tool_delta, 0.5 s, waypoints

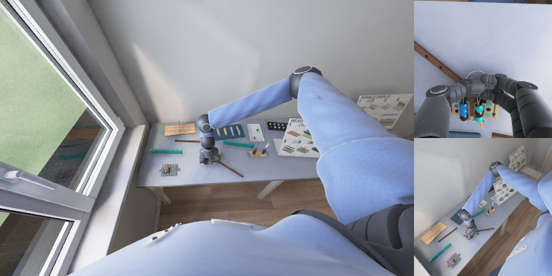R 19 829 441, 7 100 6, -100 7 -5, 0, tips 0 -7 158, 15 4 160, -15 3 160. Camera 844, 0 79 61, 100 0 0

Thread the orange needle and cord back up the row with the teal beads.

R497500500500500500500t500504497i500496498m500497498
